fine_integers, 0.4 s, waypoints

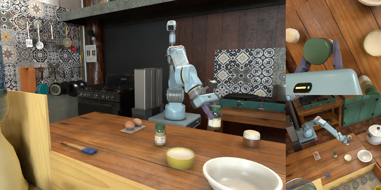R 478 -576 147, 63 -19 -76, -29 -96 0, 45. Camera 686 -1348 347, -55 82 -15, 83 56 -1
47789,-57555,14729,28208,-4149,10505,4483

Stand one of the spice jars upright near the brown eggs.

46028,-57732,17527,28205,-4171,10517,3521
